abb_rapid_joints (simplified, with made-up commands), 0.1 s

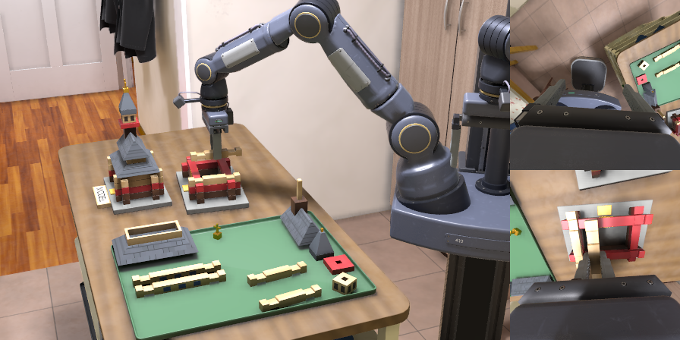R joints 81 22 -23 80 14 61 -45, 5 -688 125, 0 0 -100, -88 -47 0, 18. L joints -48 30 -1 80 -13 86 50, 373 -58 319, 0 0 -100, 0 -100 0, 110. Torso joints 578. Base. Camera 1584 -170 838, -88 -23 -42, -25 97 -1
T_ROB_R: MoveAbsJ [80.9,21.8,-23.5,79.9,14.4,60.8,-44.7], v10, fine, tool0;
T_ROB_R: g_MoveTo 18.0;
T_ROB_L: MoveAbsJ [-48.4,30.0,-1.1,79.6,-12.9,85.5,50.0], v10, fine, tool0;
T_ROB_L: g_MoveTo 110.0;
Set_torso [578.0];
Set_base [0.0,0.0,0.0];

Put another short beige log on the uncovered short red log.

T_ROB_R: MoveAbsJ [88.1,28.4,-23.3,69.4,18.4,65.4,-49.3], v500, fine, tool0;
T_ROB_R: g_MoveTo 8.0;
